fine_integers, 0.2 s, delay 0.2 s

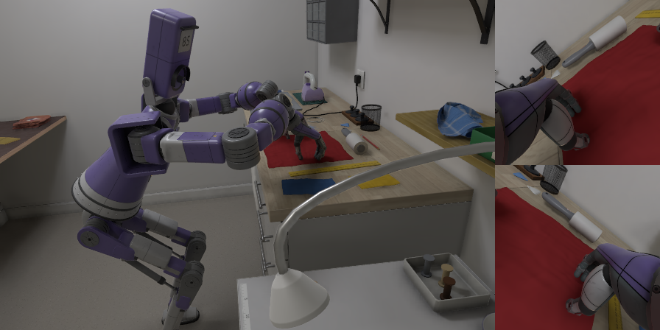R 616 -58 885, 0 0 -100, 100 3 0, 42, tips 14 19 124, 21 76 125, 4 76 125, -12 76 122. L 609 164 885, 0 0 -100, -100 -3 0, 42, tips 15 -19 124, 21 -75 125, 4 -75 125, -13 -76 122. Base. Camera 367 -1184 1368, 2 91 -40, 100 -6 -8
61605,-5785,88456,21799,22570,26,4169,1412,1895,12404,2092,7555,12518,409,7572,12485,-1241,7622,12174,60862,16381,88465,-22481,21890,-47,4175,1504,-1865,12421,2087,-7543,12528,409,-7538,12510,-1280,-7615,12200,0,0,0

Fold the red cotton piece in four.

61668,-5859,88056,21823,22574,-26,3426,1535,2283,12399,2098,7155,12514,409,7172,12485,-1241,7096,12175,60872,16341,88010,-22497,21929,41,3239,1496,-2365,12418,2082,-7045,12526,408,-7047,12509,-1280,-7015,12200,-4,-16,3
